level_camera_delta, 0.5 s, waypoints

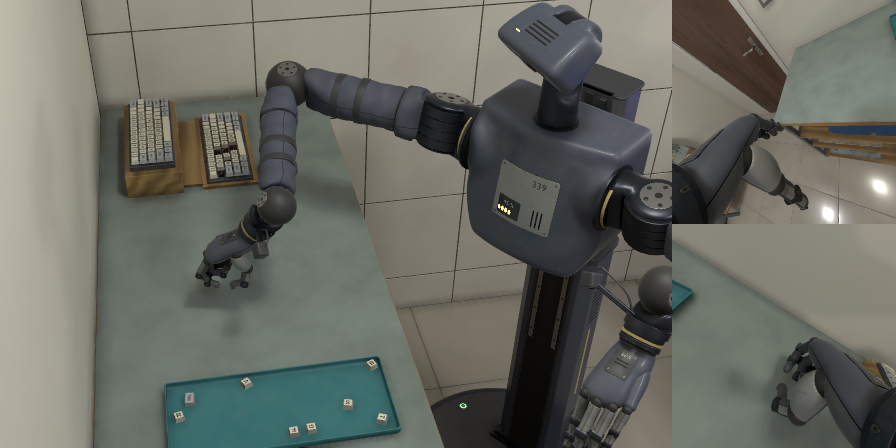R -210 1226 1404, -1 100 0, -100 -1 7, 9, tips 18 30 106, 18 64 108, 7 44 74, -10 40 66, -22 39 59. L 380 1061 922, 0 100 0, 68 0 74, 96, tips 15 12 123, 21 -106 124, 4 -106 125, -13 -107 122, -28 -104 102. Base. Camera 1284, 0 61 80, 100 -1 0

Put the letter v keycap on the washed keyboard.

R543523322500443500500t500500500i500500500m500500500r500500499l501500500 L500500500 B500500500
